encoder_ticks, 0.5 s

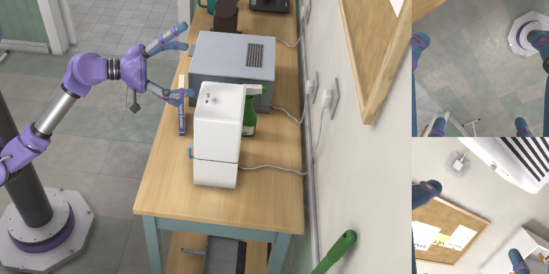R joints 24 37 115 37 -60 -45, 753 -405 398, 100 -2 -8, 3 99 15, 160, tips 0 -90 179, 146 0 157, 0 89 179, -146 0 157. L joints -1 137 118 -70 81 -93, 444 405 301, 0 0 -100, 0 -100 0, 195, tips 0 110 179, 110 0 179, 0 -110 179, -110 0 179. Camera 646 -1337 1074, 12 69 -71, 99 -16 2
2327,2471,3360,2467,1360,1538,160,0,-90,179,146,0,157,0,89,179,-146,0,157,2031,3612,3387,1252,2973,985,195,0,110,179,110,0,179,0,-110,179,-110,0,179

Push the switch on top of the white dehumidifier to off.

2467,2374,3303,2564,1012,1414,160,0,-90,179,146,0,157,0,90,179,-146,0,157,2032,3609,3388,1251,2974,985,195,0,110,179,110,0,179,0,-110,179,-110,0,179
